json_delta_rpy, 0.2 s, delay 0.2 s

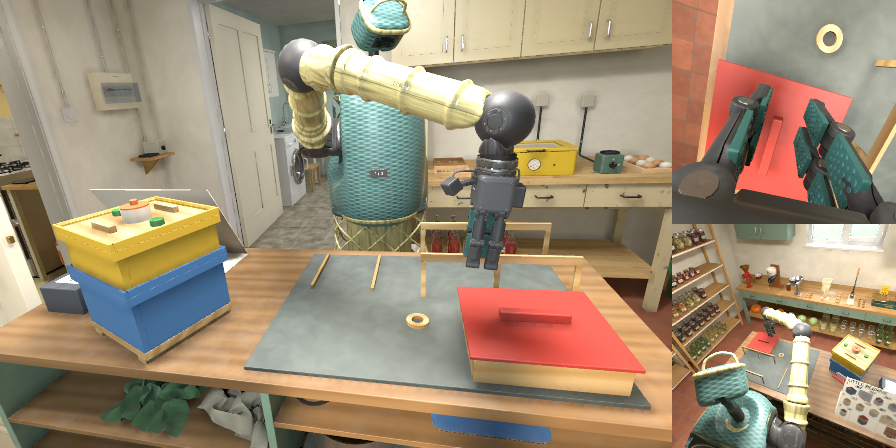R 837 166 206, -2 -9 -100, -99 13 1, 34. Base. Camera 1458 -23 497, -94 -10 -34, -8 99 -7

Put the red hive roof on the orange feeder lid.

{"arm": {"position": {"x": 2.0, "y": 33.6, "z": -19.7}, "rotation": {"roll": 1.4, "pitch": -0.1, "yaw": 0.6}}}
